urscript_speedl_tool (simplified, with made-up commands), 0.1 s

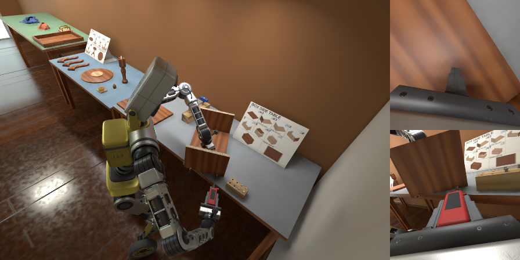R 198 1023 606, 21 -1 98, 98 -1 -21, 42. L 197 1008 927, 28 95 15, 45 1 -89, 0. Base. Camera 1780, 6 66 75, 100 -9 0

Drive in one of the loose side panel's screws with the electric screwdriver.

right: speedl(in_tool([0.001, 0.000, 0.012, 0.00, 0.00, 0.00]), a=5)
right: rq_move(181)
left: speedl(in_tool([0.000, 0.000, 0.000, 0.00, 0.00, 0.00]), a=5)
left: rq_move(255)
set_base([-0.001, -0.002, -0.01])
